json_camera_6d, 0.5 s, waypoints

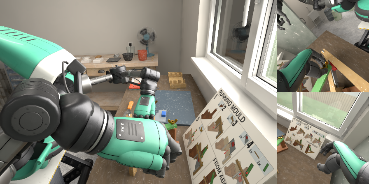R 21 124 328, 16 71 69, 98 -18 -5, 36, tips 15 21 124, 24 72 125, 6 72 126, -10 41 66, -22 39 60. L 9 148 688, 1 92 38, 26 -37 89, 10, tips 15 -32 125, 25 -59 127, 6 -56 125, -10 -42 57, -21 -41 52. Base. Camera 1413, -6 -91 -40
{"right": {"position": [0.021, 0.124, 0.328], "rotation": [-0.089, -0.685, 0.723, 0.983, -0.179, -0.049], "gripper": 0.036, "thumb": [0.015, 0.021, 0.124], "index": [0.024, 0.072, 0.125], "middle": [0.006, 0.072, 0.126], "ring": [-0.010, 0.041, 0.066], "little": [-0.022, 0.039, 0.060]}, "left": {"position": [0.009, 0.148, 0.688], "rotation": [-0.966, -0.089, 0.242, 0.258, -0.370, 0.893], "gripper": 0.010, "thumb": [0.015, -0.032, 0.125], "index": [0.025, -0.059, 0.127], "middle": [0.006, -0.056, 0.125], "ring": [-0.010, -0.042, 0.057], "little": [-0.021, -0.041, 0.052]}, "base": [0.000, 0.000, 0.000]}

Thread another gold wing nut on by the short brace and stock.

{"right": {"position": [0.021, 0.124, 0.328], "rotation": [-0.089, -0.685, 0.723, 0.983, -0.179, -0.049], "gripper": 0.036, "thumb": [0.015, 0.021, 0.124], "index": [0.024, 0.073, 0.125], "middle": [0.007, 0.073, 0.126], "ring": [-0.010, 0.041, 0.067], "little": [-0.021, 0.039, 0.060]}, "left": {"position": [0.009, 0.149, 0.688], "rotation": [-0.966, -0.091, 0.241, 0.257, -0.371, 0.892], "gripper": 0.025, "thumb": [0.015, -0.025, 0.124], "index": [0.024, -0.068, 0.125], "middle": [0.006, -0.066, 0.125], "ring": [-0.010, -0.042, 0.059], "little": [-0.021, -0.040, 0.054]}, "base": [0.000, 0.000, 0.000]}
